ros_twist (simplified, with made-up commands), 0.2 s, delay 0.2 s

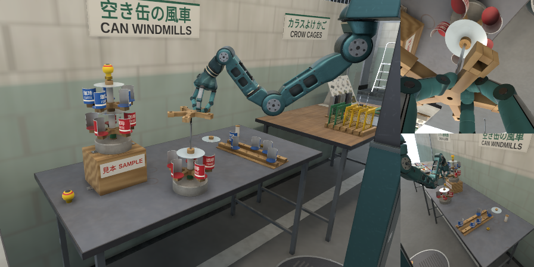R 516 341 345, -3 33 -94, -100 5 5, 6, tips 0 -23 151, 4 3 151, -5 3 152. Base. Camera -301 1183 643, 66 -68 -32, -71 -70 2

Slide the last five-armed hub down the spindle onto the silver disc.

twist: {linear: {x: 0.000, y: 0.000, z: -0.010}, angular: {x: 0.00, y: 0.00, z: 0.00}}
gripper: {position: 0.058}
thumb: {thumb_x: 0.000, thumb_y: 0.000, thumb_z: 0.000}
index: {index_x: 0.000, index_y: 0.000, index_z: 0.000}
middle: {middle_x: 0.000, middle_y: 0.000, middle_z: 0.000}
cmd_vel: {linear: {x: 0.000, y: 0.000}, angular: {z: 0.00}}
